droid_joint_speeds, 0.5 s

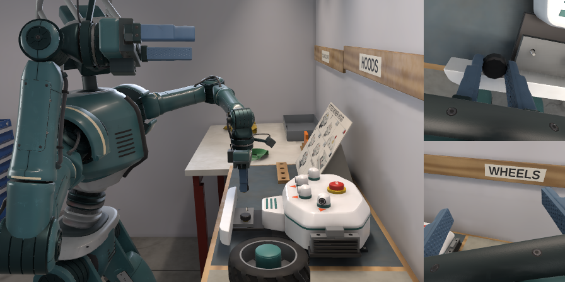R joints 42 68 34 122 -98 84 2, 374 -398 545, 97 22 -7, 23 -94 25, 110. L joints 99 39 -105 111 -86 79 69, 414 138 111, -1 -1 -100, -3 -100 1, 28. Torso joints 425. Base. Camera 499 -1030 550, -14 96 -24, 99 13 -7

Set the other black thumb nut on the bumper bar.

[0.01, 0.02, -0.02, -0.01, 0.01, -0.01, 0.01, 0.00, 0.01, -0.32, -0.02, -0.06, 0.05, -0.06, 0.74, 1.00, -0.004, 0.000, 0.000, 0.000]
